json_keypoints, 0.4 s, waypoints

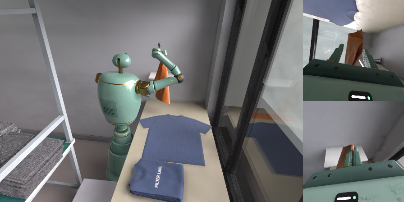R 404 -268 1456, 95 5 -31, 15 -93 32, 3. L 343 -137 1029, 33 -87 -38, 93 36 -1, 59. Base. Camera -1191 -948 1877, 79 40 -47, 46 -89 1
{"right": {"points": [290.2, -274.3, 1492.4, 402.5, -257.7, 1452.0, 406.0, -278.9, 1459.3]}, "left": {"points": [303.7, -32.7, 1074.3, 380.1, -122.4, 1028.8, 306.6, -150.7, 1029.3]}, "base": [0.0, 0.0, 0.000]}

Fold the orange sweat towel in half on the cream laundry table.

{"right": {"points": [290.1, -274.4, 1492.5, 402.7, -258.9, 1452.5, 405.7, -277.6, 1459.0]}, "left": {"points": [303.6, -32.7, 1074.3, 380.3, -122.3, 1028.9, 306.3, -150.8, 1029.3]}, "base": [-0.1, -0.1, 0.000]}
